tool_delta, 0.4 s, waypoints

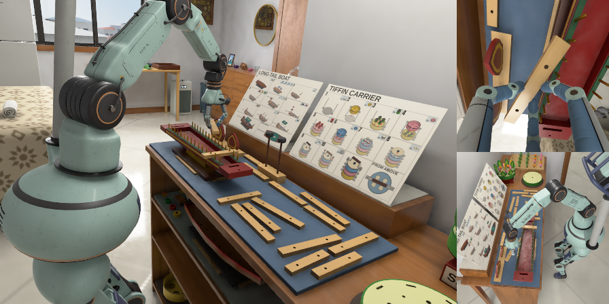R -44 358 1310, 0 100 1, -98 0 -18, 30, tips 0 -24 145, 19 12 146, -19 12 146. Base. Camera 501, 2 34 94, 100 -7 0

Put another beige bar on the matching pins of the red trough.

R509533473500500553485t500510496i497493498m502494498 B500500500
